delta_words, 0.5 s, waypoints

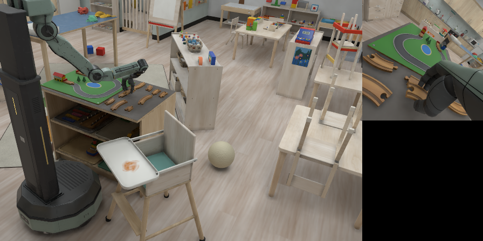R -331 1038 2156, 1 100 0, -80 1 60, 35, tips 19 28 149, 30 83 150, 8 82 150, -13 52 67. Base. Camera 1095, 3 51 86, 100 -7 0

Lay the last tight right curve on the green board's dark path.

R left 90 up 9 away 25 cw 21 close 15t501516497i499493499m500492498r500500501 B500500500
